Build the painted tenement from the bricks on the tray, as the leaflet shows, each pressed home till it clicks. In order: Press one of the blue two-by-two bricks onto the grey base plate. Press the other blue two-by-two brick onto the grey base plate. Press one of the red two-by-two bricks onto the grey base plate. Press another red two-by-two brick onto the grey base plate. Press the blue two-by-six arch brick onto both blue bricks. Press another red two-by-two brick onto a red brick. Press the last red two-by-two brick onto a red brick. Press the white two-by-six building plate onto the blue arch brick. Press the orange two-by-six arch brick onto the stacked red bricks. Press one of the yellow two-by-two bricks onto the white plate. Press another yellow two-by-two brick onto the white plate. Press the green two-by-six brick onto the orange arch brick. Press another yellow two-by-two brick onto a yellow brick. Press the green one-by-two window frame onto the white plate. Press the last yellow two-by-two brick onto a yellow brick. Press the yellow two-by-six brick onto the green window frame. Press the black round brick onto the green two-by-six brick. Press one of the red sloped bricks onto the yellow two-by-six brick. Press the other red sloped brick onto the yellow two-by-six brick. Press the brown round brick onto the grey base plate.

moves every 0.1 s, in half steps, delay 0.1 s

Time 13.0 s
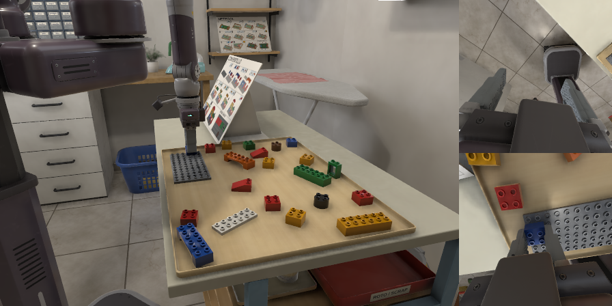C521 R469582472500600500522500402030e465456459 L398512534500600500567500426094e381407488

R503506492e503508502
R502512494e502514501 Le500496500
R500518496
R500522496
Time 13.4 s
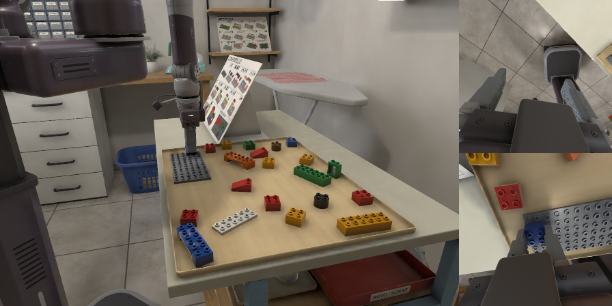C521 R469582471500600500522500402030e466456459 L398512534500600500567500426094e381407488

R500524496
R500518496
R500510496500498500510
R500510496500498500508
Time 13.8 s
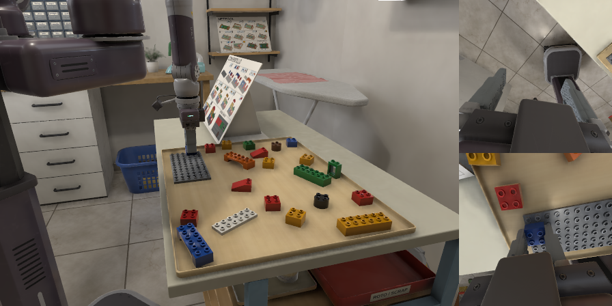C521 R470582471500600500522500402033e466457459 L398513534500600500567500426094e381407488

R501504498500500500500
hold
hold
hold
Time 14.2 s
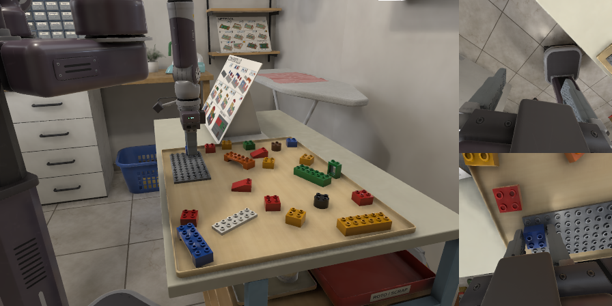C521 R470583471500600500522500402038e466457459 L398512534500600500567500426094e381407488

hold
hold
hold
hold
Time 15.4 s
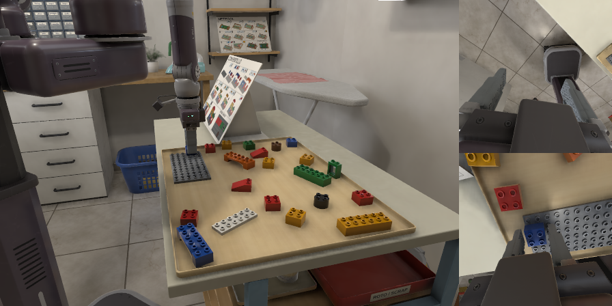C521 R470582471500600500521500402041e465456459 L398512534500600500567500426094e381407488

hold
hold
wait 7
R499496497500498500500
R498496496501498498500
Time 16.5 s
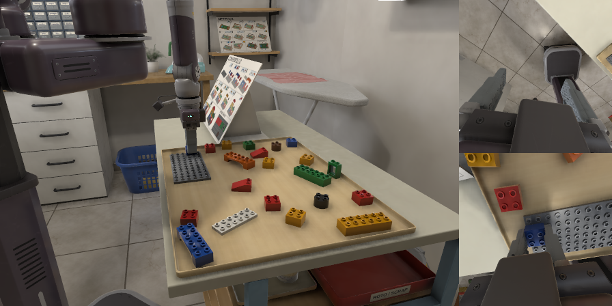C521 R470582471500600500521500402030e466456459 L398512534500600500567500426094e381407488

R498500496
R499502497
R500502496
R500502496
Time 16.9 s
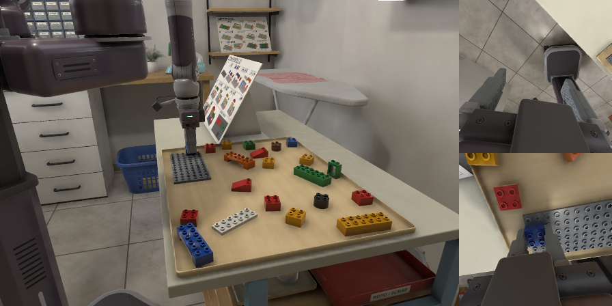C521 R470582471501600500522500402030e465456458 L398512534500600500567500426094e381407488

R502502497
R503502499
R501502503
R498502503
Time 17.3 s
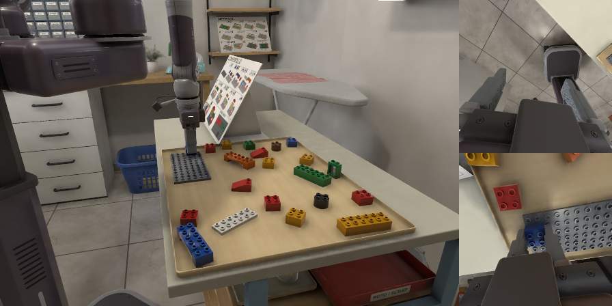C521 R470582471501600500522500402030e465456458 L398512534500600500567500426094e381407488

R496502500
R496502495
R498502492
R501504491
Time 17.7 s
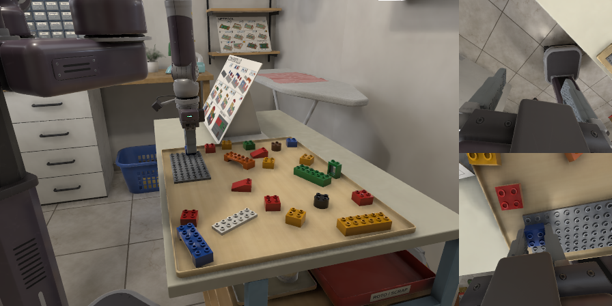C521 R469582472501600501522500402030e465456458 L398512534500600500567500426094e381407488

R502508494
R500514496
R501520498
R501522498
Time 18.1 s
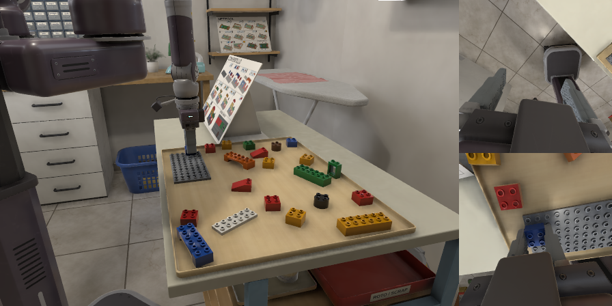C521 R469582471501600501522501402030e465457458 L398512534500600500567500426094e381407488

hold
hold
R500506496
R500498496500500500510
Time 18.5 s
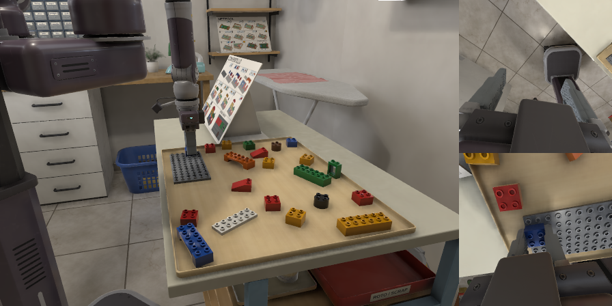C521 R469584471501600500522500402030e465458458 L398513534500600500567500426094e381407488

R500498496500500500508
hold
R499498497
hold
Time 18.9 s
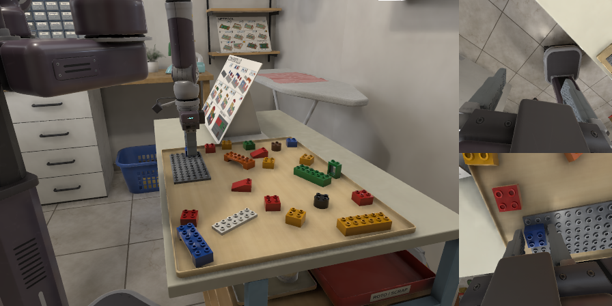C521 R470583471501600500522500402040e465458458 L398512534500600500567500426094e381407488

hold
hold
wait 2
R504472500499494502500
R515450502501486503500
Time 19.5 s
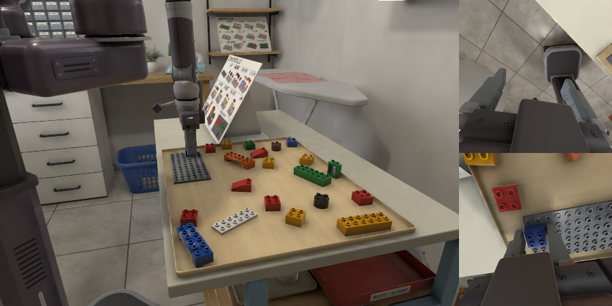C521 R470583471501600500522500402038e465458458 L398512534500600500567500426094e381407488

R542450508502476501500
R569462515503466499503
R585478518502462497500
R593490518502462497500
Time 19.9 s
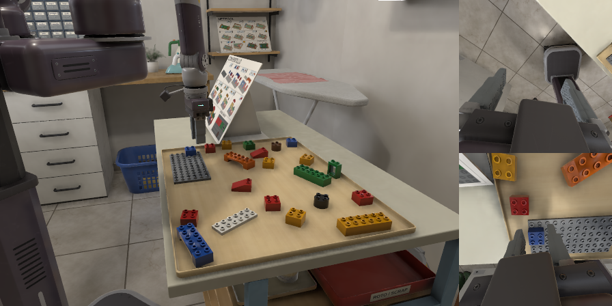C521 R478574473500600502538501407041e471449456 L398512534500600500567500426094e381407488

R594498519502462497500
R595500522503462495500
R595502522503460495500
R594502519502462494500
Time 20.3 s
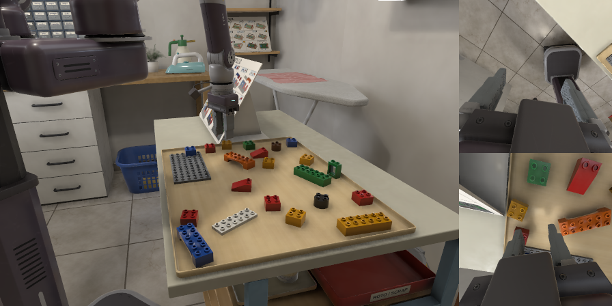C521 R498573478502600504562502422041e482451453 L398512534500600500567500426094e381407488

R594504519502462494500
R594504519500462493500
R594502519500462493500
R594502519499460494500
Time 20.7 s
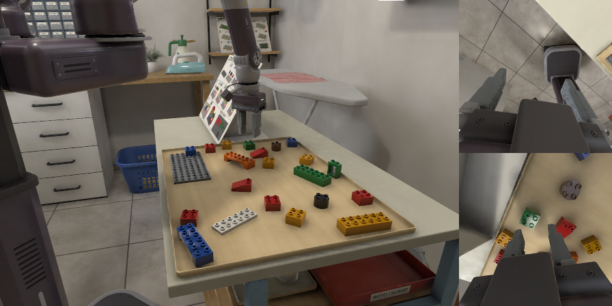C521 R520574483504600505584499445041e494459451 L398512534500600500567500426094e381407488

R593502521499460494500
R592504520499462494500
R588506518499462494500
R578508516499464497500
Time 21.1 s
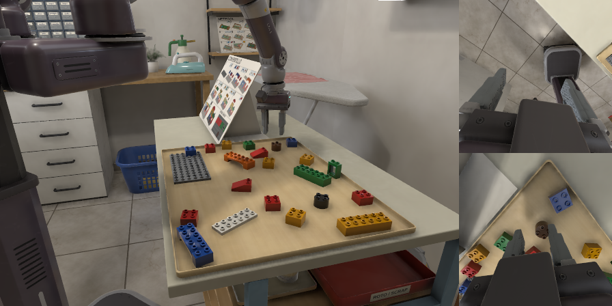C521 R537575486505600505595497468041e500466451 L398512534500600500567500426094e381407488

R552508511503468499500
R528508508506476502500
R515506507510480504500
R511506505508482505500
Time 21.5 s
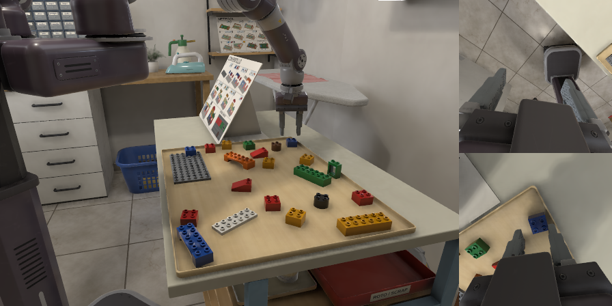C521 R550577489503600508600498492041e506478449 L398512534500600500567500426094e381407487

R508504503505490503500
hold
hold
hold
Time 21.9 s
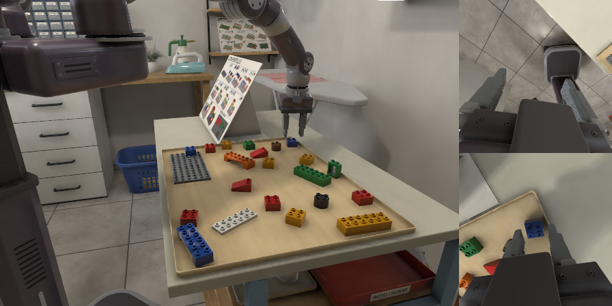C521 R551578490500599512600500498041e507480448 L398512534500600500567500426094e381407487

hold
hold
R497496498
hold
hold
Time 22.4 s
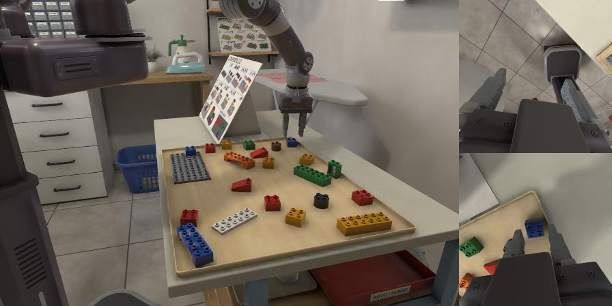C521 R551578490500599512600500498041e507480448 L398512534500600500567500426094e381407487

hold
R497506501488498500504
R497516501477498499500
R497522498481500500500
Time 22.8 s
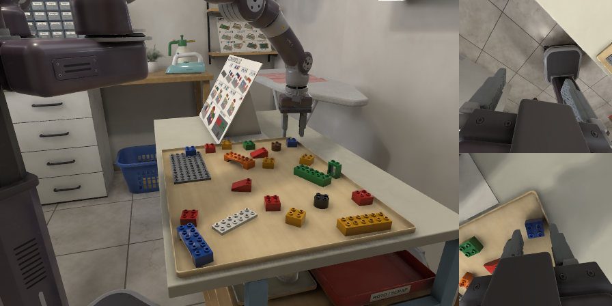C521 R551579490500600506600500499045e507481449 L398512534500600500567500426094e381407488

R497520498e497534508 Le501500503
R497516498e499520502
R497510498e500516500
R498506499e500510500 Le500502500
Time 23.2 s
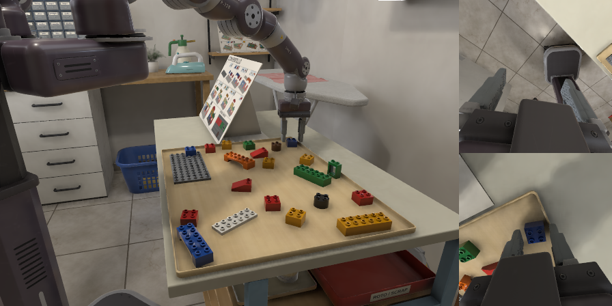C521 R551583490500600500600500499045e506490451 L398512534500600500567500426094e381407488

R498500499
hold
R498498496500500500473
hold
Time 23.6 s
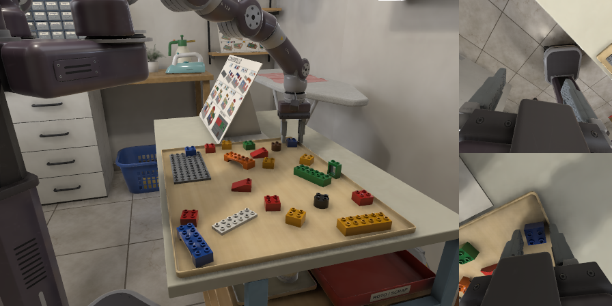C521 R551584490500600500600500499040e506490451 L398512534500600500567500426094e381407487

hold
R498498499
R498492499
R492470497e505452508
R482448491500498500500e505412510 Le501500506
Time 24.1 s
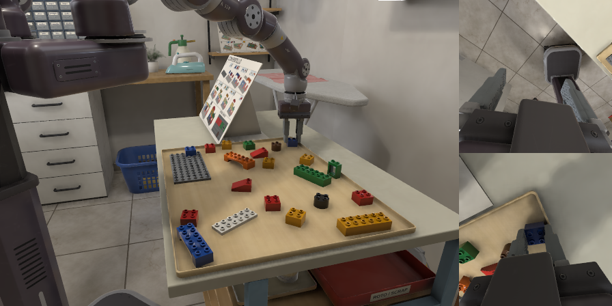C521 R551583490500600500600500499030e506490451 L398512534500600500567500426094e381407487

R452444479500494500500e496384510 Le502502504
R419456463499492502500
R401470454499492502500
R398484452499492502500
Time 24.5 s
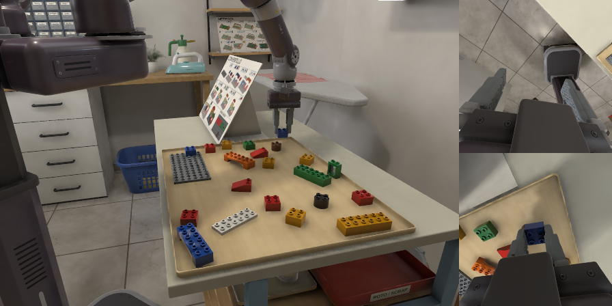C521 R539573485501600501600499503030e505467453 L398512534500600500567500426094e381407488

R397496454499492502500
R395500453499492502500
R395500453499492502500
R395500453499492502500
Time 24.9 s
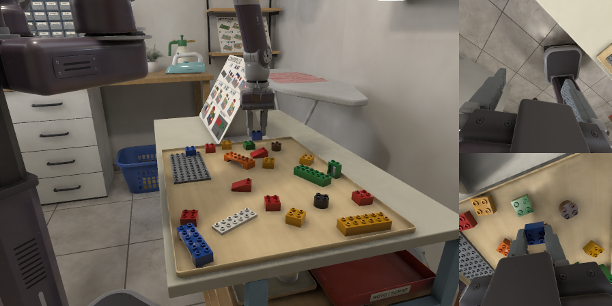C521 R517573475500600501600499508030e498453453 L398512534500600500567500426094e381407488

R395500453499492502500
R396502451499492502500
R397502454499492502500
R398504455500492500500e433498491 Le500500500
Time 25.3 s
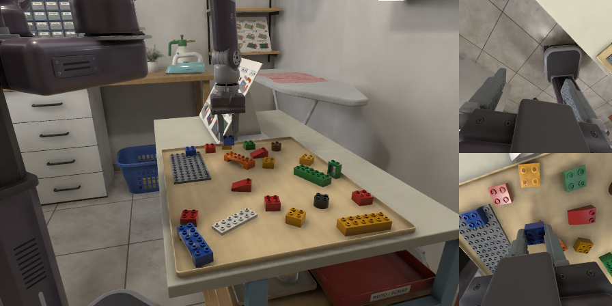C521 R493573465500600500599500515030e486447455 L398512534500600500567500426094e381407488

R403510455500492500500e420510466 Le500498500
R411518458499492502500e418520453 Le501498503
R435526468499492502500e439530462 Le501496503
R461532483e460534473 Le501498503
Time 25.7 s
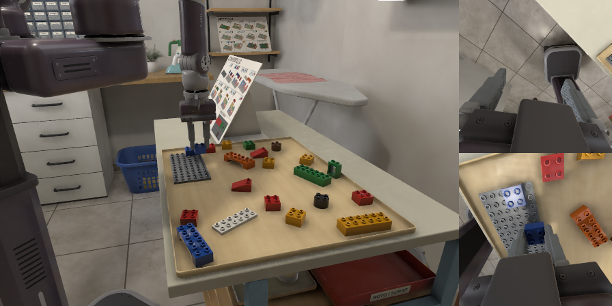C521 R475577456500600500598500521030e471450449 L398512534500600500567500426094e381406488

R483522494500496500500
hold
hold
hold
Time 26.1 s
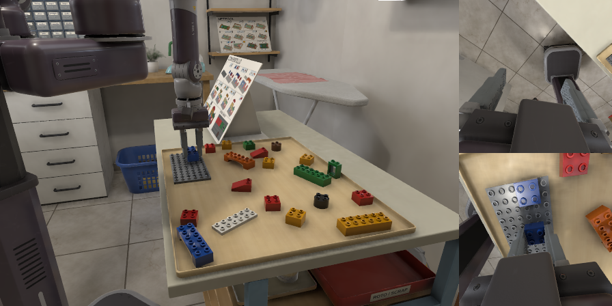C521 R473580456500600500597500522030e469453448 L398513534500600500567500426094e381406488

R499506497
R499512497
R499510497
R502502497
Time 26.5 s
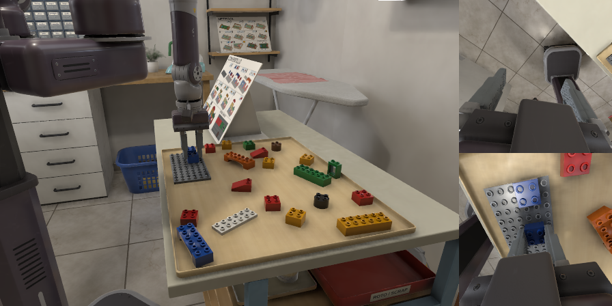C521 R472581455500600500597500522030e469455448 L398512534500600500567500426094e381406488

R503500499
R502502501
R499502502
R496502502
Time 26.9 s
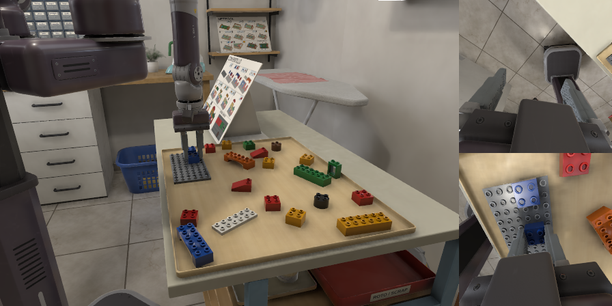C521 R473581456500600500597500522030e469455449 L398512534500600500567500426094e381406488

R494502501
R495502497
R500502493502500501500
R503502492
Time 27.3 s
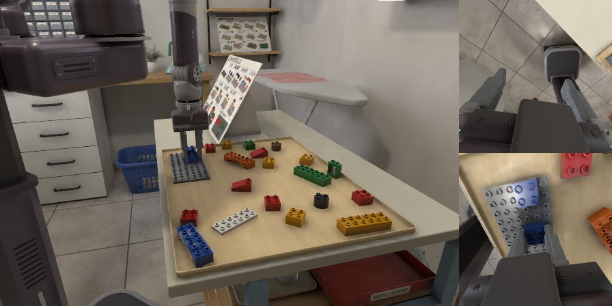C521 R472581456500600500597500522030e468455447 L398513534500600500567500426094e381406488

R502508494
R499514497
R498518499
R498520499
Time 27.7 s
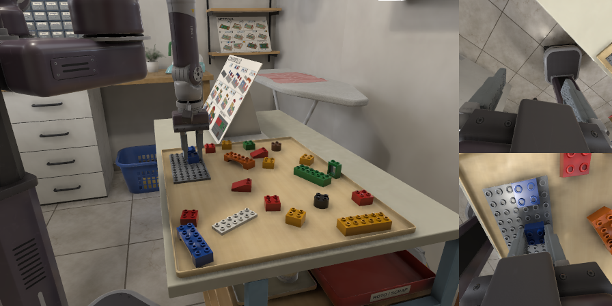C521 R473581456500600501598500522030e468455444 L398512534500600500567500426094e381406488

R499514497
R499508497500500500510
R499506497500500500508
hold
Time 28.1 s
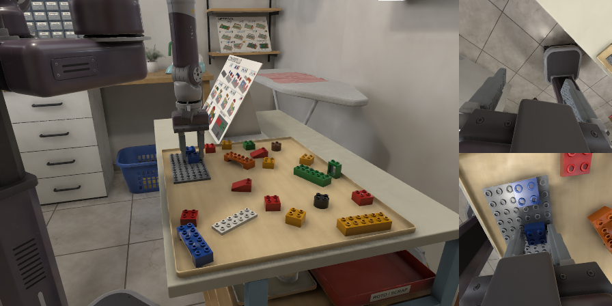C521 R473583456500600501598500522040e468456445 L398513534500600500567500426094e381406488

hold
R498496499500500500500
hold
hold
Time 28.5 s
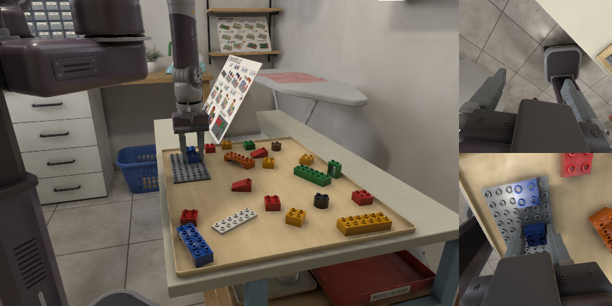C521 R472582456500600501598500522038e468456445 L398512534500600500567500426094e381406488

hold
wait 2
R499494497
R499490497498500499503 Le498506496
hold
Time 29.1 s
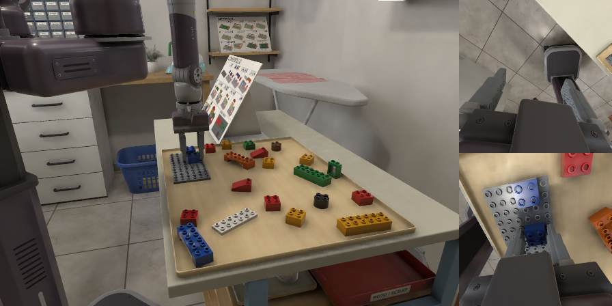C521 R472582456500600501598500522038e468456445 L398512534500600500567500426094e381406488

hold
R500498500500500500500
R499500497
R499502497
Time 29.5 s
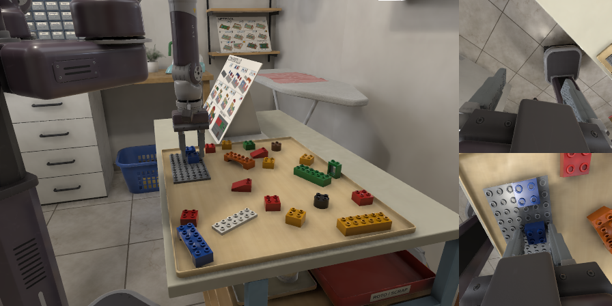C521 R472581456500600500598500522041e469455447 L398512534500600500567500426094e381407488

hold
hold
R499498497500500500477
hold
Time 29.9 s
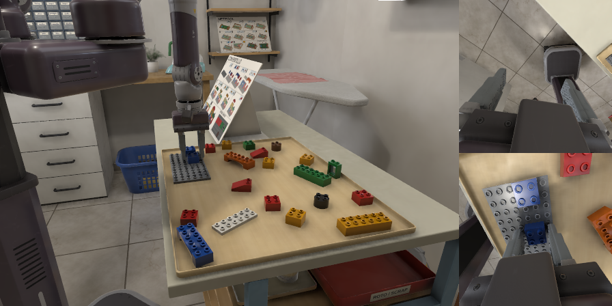C521 R472581456500600500598500522041e469455447 L398512534500600500567500426094e381407488

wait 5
R500500500
hold
R501500498
hold
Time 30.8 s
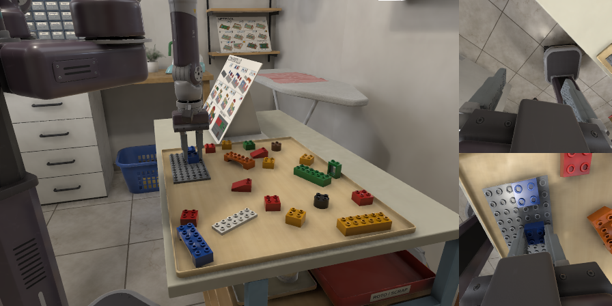C521 R473581456500600500598500522030e469455447 L398512534500600500567500426094e381407488

hold
R498498499
R498496499e494500487 Le499500502
R498500499e494504487
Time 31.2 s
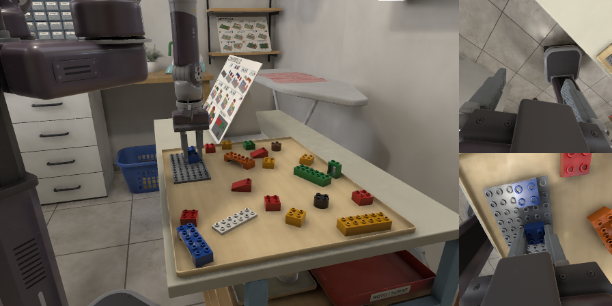C521 R472581456500600500597500522030e468455446 L398512534500600500567500426094e381407488

R501502498e498506496
R500504496
hold
R501502498
R502500501
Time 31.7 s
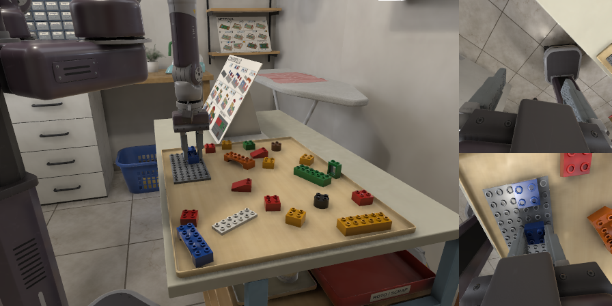C521 R473582456500600500598500522030e468455446 L398512534500600500567500426094e381407488

R501502503
R498502503
R496502500
R496502495
